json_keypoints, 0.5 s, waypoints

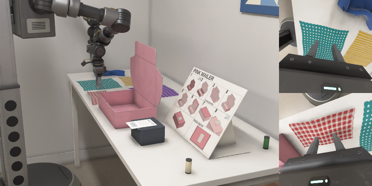R 381 -154 853, 0 1 -100, 26 96 1, 46. L 523 191 913, 0 0 -100, 97 -22 0, 44. Base. Camera -465 -1983 1412, 50 81 -29, 85 -52 1
{"right": {"points": [380.7, -155.1, 972.7, 372.4, -185.9, 852.4, 389.7, -122.4, 853.0]}, "left": {"points": [522.3, 190.9, 1033.4, 554.1, 183.9, 913.6, 491.6, 198.2, 913.3]}, "base": [0.0, 0.0, 0.000]}

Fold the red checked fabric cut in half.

{"right": {"points": [375.6, -156.0, 913.0, 367.0, -187.8, 793.0, 383.8, -124.1, 793.0]}, "left": {"points": [522.2, 190.9, 1033.4, 554.4, 183.8, 913.6, 491.3, 198.2, 913.3]}}
